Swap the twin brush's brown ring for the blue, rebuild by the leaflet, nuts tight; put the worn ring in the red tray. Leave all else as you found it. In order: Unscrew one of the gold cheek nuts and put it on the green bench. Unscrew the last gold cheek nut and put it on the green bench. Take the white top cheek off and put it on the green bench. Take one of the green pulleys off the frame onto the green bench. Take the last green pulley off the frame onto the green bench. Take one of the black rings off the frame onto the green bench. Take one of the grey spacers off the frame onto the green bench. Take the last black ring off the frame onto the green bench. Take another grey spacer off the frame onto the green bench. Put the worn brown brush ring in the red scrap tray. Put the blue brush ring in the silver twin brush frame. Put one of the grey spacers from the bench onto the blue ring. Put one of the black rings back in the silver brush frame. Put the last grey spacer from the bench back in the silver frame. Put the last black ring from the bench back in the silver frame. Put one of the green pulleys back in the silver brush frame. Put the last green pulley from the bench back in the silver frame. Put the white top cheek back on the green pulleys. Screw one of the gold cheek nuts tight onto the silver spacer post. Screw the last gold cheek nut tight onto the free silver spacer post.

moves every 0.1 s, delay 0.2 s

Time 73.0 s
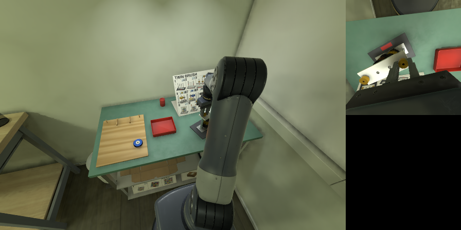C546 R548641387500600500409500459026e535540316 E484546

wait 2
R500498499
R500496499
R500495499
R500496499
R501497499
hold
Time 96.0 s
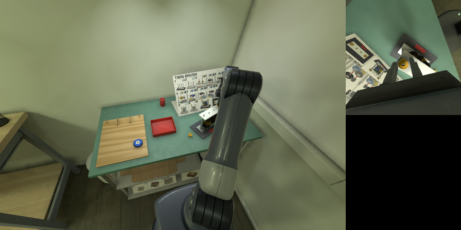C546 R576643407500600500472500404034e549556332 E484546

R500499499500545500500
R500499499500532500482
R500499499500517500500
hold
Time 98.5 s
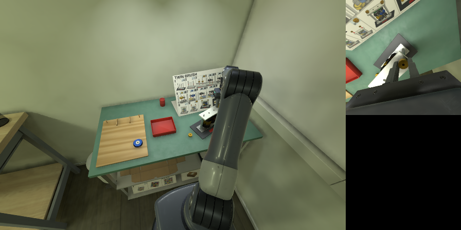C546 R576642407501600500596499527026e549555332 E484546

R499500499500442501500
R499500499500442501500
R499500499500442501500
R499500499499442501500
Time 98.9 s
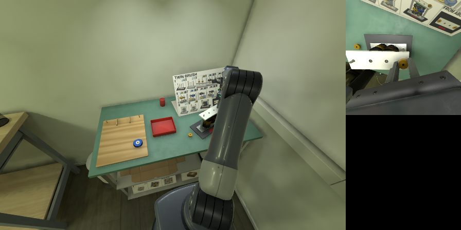C546 R576642407500600501530499595026e549555332 E484546

R499500499499444501500
R499500499500444501500
R499500499500445500500
R499500499500454500500
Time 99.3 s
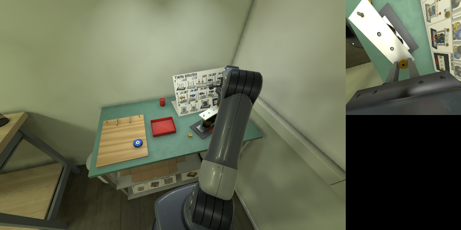C546 R576642407500600500447500585026e549556332 E484546

R499500499500467501500
R499500499500483501500
R499500499500495500500
hold
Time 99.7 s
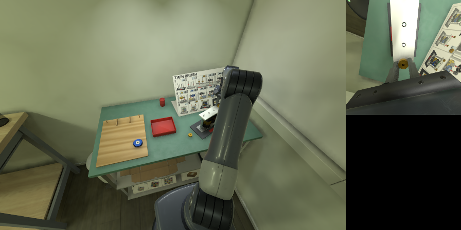C546 R576642407500600500418500557026e549556332 E484546

hold
R500499499500500500500
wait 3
R500499499500501500515
R500499499500500500509
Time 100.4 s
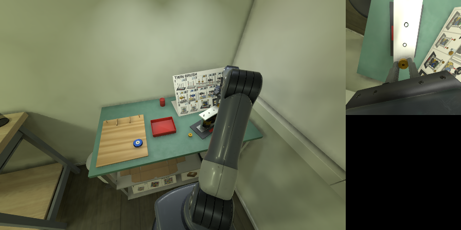C546 R576642407500600500417500556026e549556332 E484546

hold
hold
R500500499500505500500
R499500499500516500500
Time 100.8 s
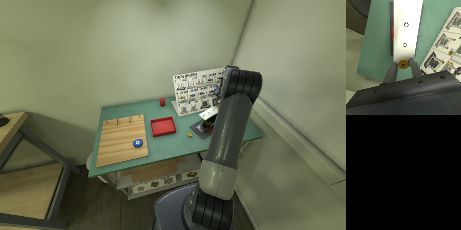C546 R576642407500600500417500556035e549556332 E484546

R499500499500530500500
R500500499500544500500
R500500499500553500500
R500499499500556500500
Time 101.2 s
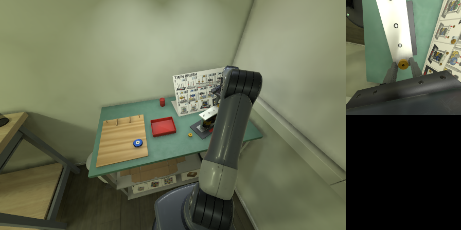C546 R576643407500600500449500586035e549556332 E484546

R500499499500558499500
R500499499500558499500
R500499499500558500500
R500499499500558500500
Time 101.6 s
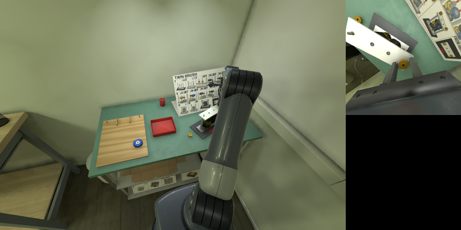C546 R576643407500600500532500595035e549556332 E484546

R500499499500557500500
R500500499500556500500
R500500499500556500500
R500499499500557500500
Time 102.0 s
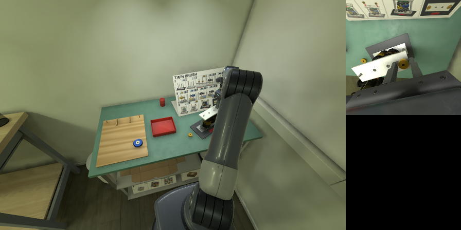C546 R576643407500600500593500536035e549555332 E484546

R500499499500558499500
R500499499500557499500
R499499499500557500500
R499499499500558500500
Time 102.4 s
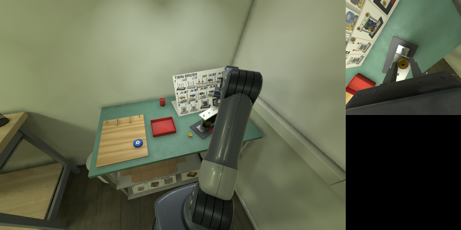C546 R576643407501600500588499452035e549555332 E484546

R500500499500558500500
R500500499500557500500
R500499499500557500500
R500499499500557500500
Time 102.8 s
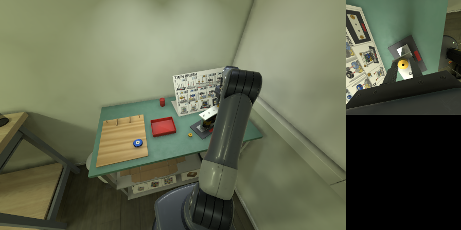C546 R576643407500600500519499402035e549556332 E484546

R500499499500557499500
R500499500500557499500
R500499500500553500500
R500499499500541500500
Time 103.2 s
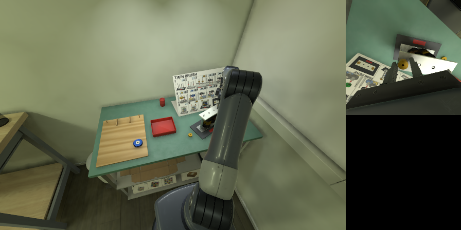C546 R576643407500600499437500422035e549556332 E484546

R500499499500528500481
R499499499500513500500
R500500499
hold
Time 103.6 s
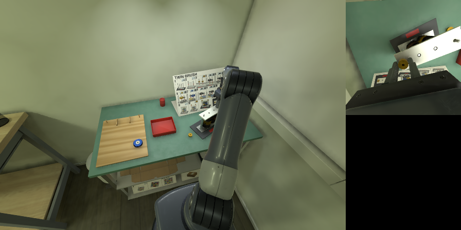C546 R576642407499600499410499457026e549556333 E484546

hold
hold
R500500499500488500500
R500500499500474500500
R500500499500460500500
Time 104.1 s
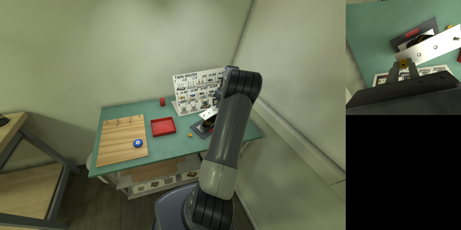C546 R576642407500600499413499450025e549556333 E484546

R500500499501449500500
R500500499501444500500
R500500499500442500500
R500500499500443500500
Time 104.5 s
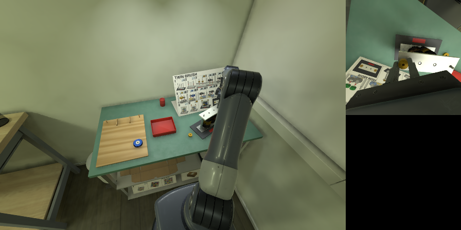C546 R576642407500600500468500405025e549556332 E484546

R500500499500443501500
R500500499500443501500
R500500499500442500500
R500500499500444500500
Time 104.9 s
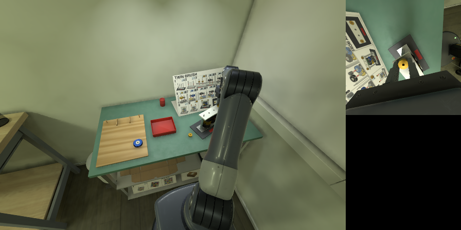C546 R576642407500600500552500415025e549556332 E484546

R500500499500443501500
R500500499500443501500
R500499499500442500500
R500499499500443500500
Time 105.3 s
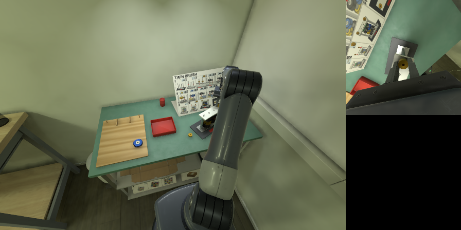C546 R576642407501600500599499485025e549556332 E484546

R499499499500443501500
R499499499500443501500
R499499499500442501500
R499499499500442501500
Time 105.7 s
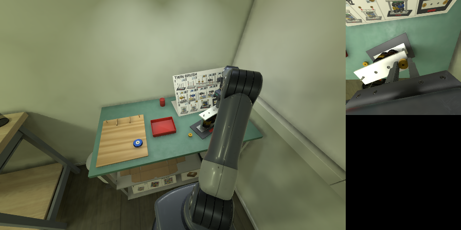C546 R576642407501600501576499565025e549555332 E484546

R499499499500443501500
R499499499500442500500
R499499499500442500500
R499499499500443500500
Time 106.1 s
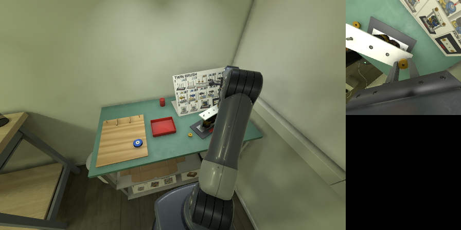C546 R576642407500600501498499600025e549555332 E484546

R499499499500445500500
R499499499499454500500
R499499499500467500500
R499499499500483500500
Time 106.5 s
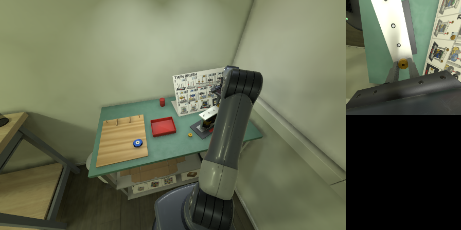C546 R576642407500600500427500568025e549556332 E484546

hold
hold
R499499499500500500514
R499499499500500500509
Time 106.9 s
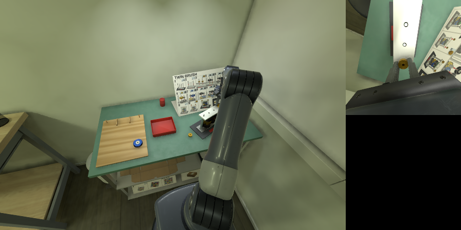C546 R576642407500600500417500557025e549556332 E484546

hold
hold
R500500499500502500500
R500500499500512500500
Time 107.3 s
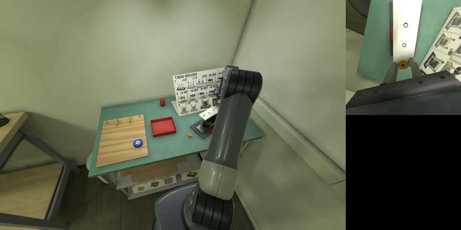C546 R576642407500600500417500556034e549555332 E484546

R500499499500525500500
R500499499500540500500
R500499499500552500500
R500499499500557500500
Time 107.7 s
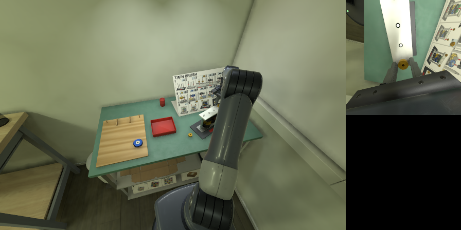C546 R576642407500600500443500582034e549556332 E484546

R500499499500557500500
R500499499500557500500
R500500499500556499500
R500500499500557499500
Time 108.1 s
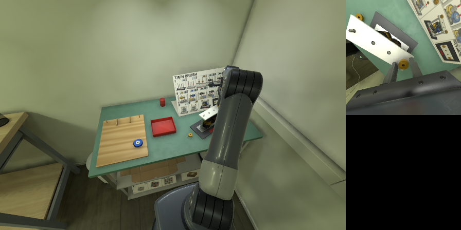C546 R576642407500600501526500596034e549555332 E484546

R500499499500557500500
R500499499500557500500
R500499499500557500500
R500499499500557500500
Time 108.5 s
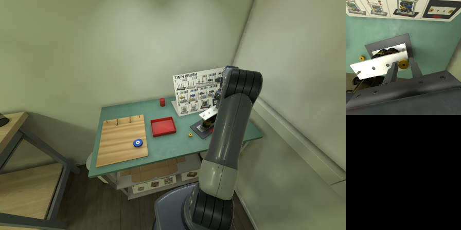C546 R576642407500600500591499542034e549555332 E484546

R500499499500557500500
R500500499500557500500
R500500499500557500500
R500499499500558500500
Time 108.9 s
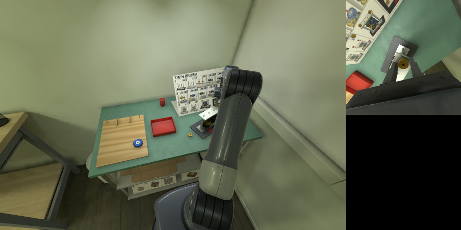C546 R576642407500600500591500458034e549555332 E484546

R500499499500556499500
R500499499500557499500
R500499499500558500500
R500499499500558500500
